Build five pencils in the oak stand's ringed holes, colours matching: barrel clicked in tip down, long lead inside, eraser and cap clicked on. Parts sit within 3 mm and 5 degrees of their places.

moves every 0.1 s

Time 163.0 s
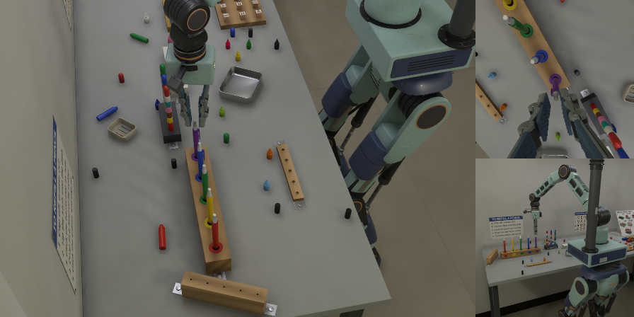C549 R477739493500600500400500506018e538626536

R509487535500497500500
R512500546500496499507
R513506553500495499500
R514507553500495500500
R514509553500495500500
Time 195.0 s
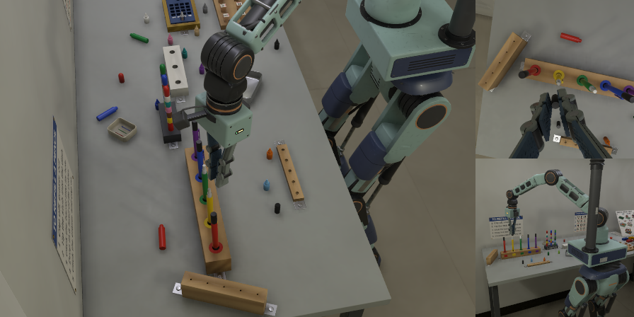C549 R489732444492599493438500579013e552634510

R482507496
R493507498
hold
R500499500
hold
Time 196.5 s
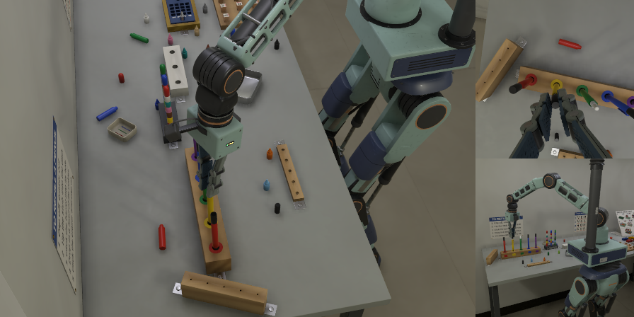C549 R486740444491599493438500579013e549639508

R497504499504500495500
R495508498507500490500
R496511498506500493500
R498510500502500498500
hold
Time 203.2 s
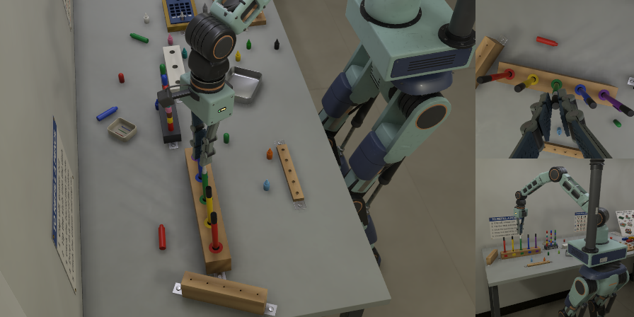C549 R482734460491599493438500579013e549629518

R501508501
R501510501
R501509501
R501509501
R501508501
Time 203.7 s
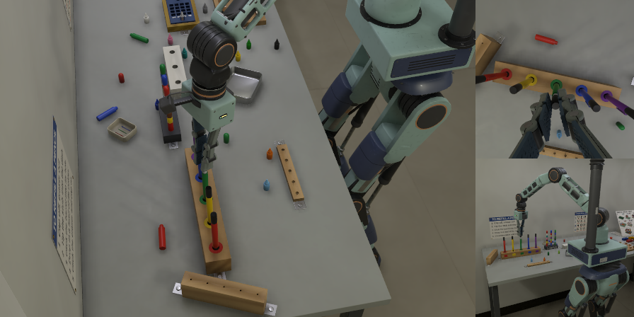C549 R482739460491599493438500579013e548630517

hold
R500501500
R500500500
hold
R500501500
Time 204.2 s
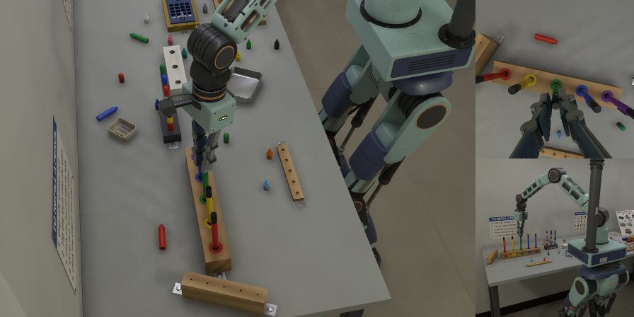C549 R482740460491599493438500579013e548631517

R498504498504500495500
R496507496508500490500
R496511497
R498510499501500498500
R501508501
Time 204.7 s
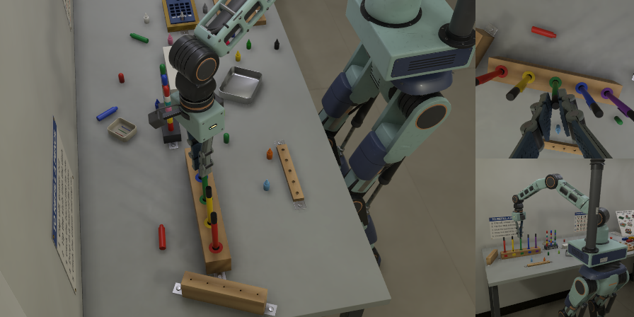C549 R481742459500600500438500579013e542640513

R500508500
hold
hold
R500504500
R500501500500500500511
R500500500
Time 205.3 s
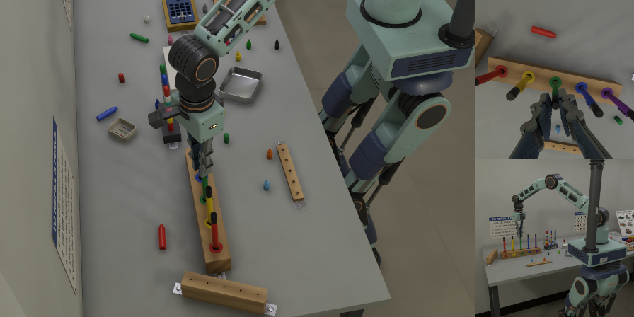C549 R481742459500600500438500579015e542640513

hold
hold
hold
hold
R501484501
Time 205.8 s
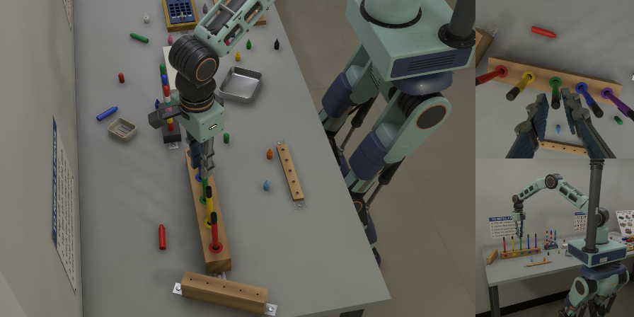C549 R481742459500600500438500579024e542640513

R502468502
R509459509
R517458516501500500536
R524465522
R526475524
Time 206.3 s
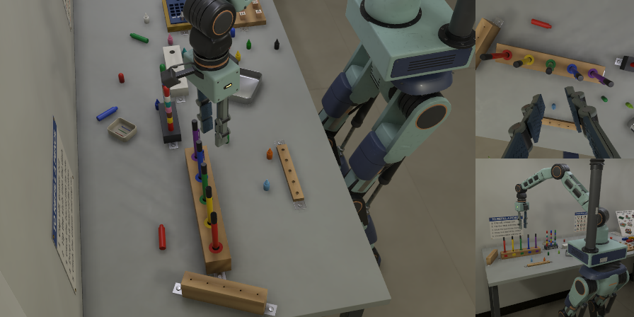C549 R490721467499600500438500579042e551625521

R517488515500500499500
R505496505
R500501500
hold
hold
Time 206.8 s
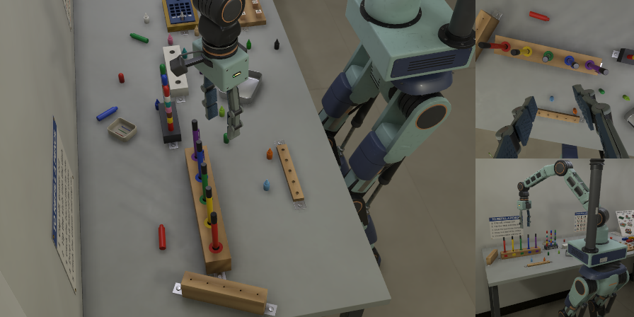C549 R492719469500600500438500579060e554620524

hold
hold
hold
hold
hold
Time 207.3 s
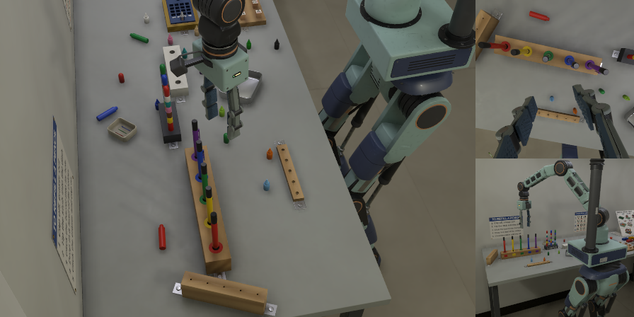C549 R492719469500600500438500579060e554620524

hold
hold
hold
hold
hold
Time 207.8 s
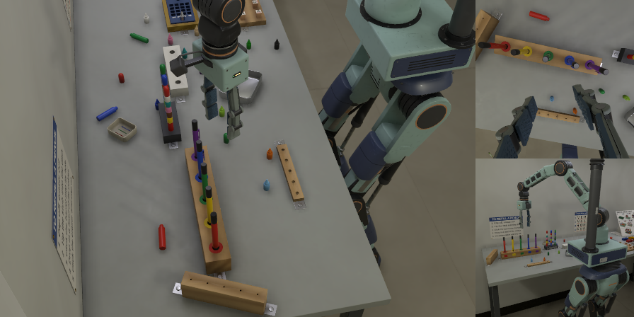C549 R492719469500600500438500579060e554621524

done
